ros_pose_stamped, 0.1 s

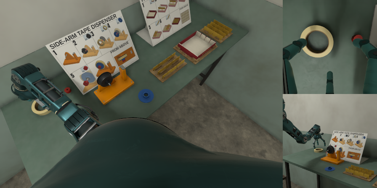R 495 412 85, 15 3 -99, -3 -100 -4, 121, tips 0 -69 152, 60 34 152, -60 34 152. Base. Camera 94 -12 706, 47 -9 -88, -18 -98 0
pose: {position: {x: 0.4953, y: 0.4119, z: 0.0846}, orientation: {x: -0.997, y: 0.014, z: -0.076, w: 0.018}}
gripper: {position: 0.1212}
thumb: {thumb_x: 0.0000, thumb_y: -0.0691, thumb_z: 0.1523}
index: {index_x: 0.0597, index_y: 0.0345, index_z: 0.1524}
middle: {middle_x: -0.0595, middle_y: 0.0344, middle_z: 0.1523}
base: {forward: 0.0000, left: 0.0000, turn_left: 0.000}

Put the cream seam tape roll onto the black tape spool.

pose: {position: {x: 0.4970, y: 0.4378, z: 0.0794}, orientation: {x: -0.999, y: 0.041, z: -0.031, w: 0.011}}
gripper: {position: 0.1217}
thumb: {thumb_x: 0.0000, thumb_y: -0.0692, thumb_z: 0.1523}
index: {index_x: 0.0605, index_y: 0.0349, index_z: 0.1522}
middle: {middle_x: -0.0596, middle_y: 0.0349, middle_z: 0.1523}
base: {forward: 0.0003, left: 0.0000, turn_left: 0.000}
